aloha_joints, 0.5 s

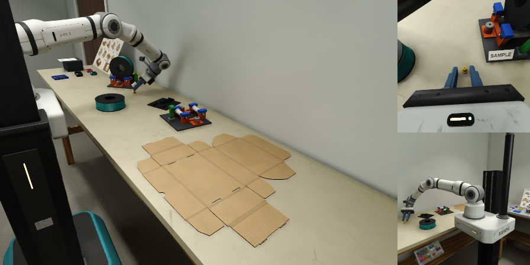R joints 71 76 50 38 83 -136, 393 -559 857, 46 55 -70, 76 -65 0, 28. Torso joints 571. Base. Camera -932 -67 1294, 72 -52 -46, -56 -82 5
[1.244, 1.328, 0.873, 0.659, 1.455, -2.368, 0.26, 0.571, 0.000, 0.000, 0.000]

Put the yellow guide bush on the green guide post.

[1.245, 1.354, 0.853, 0.659, 1.448, -2.372, 0.26, 0.571, 0.000, 0.000, 0.000]
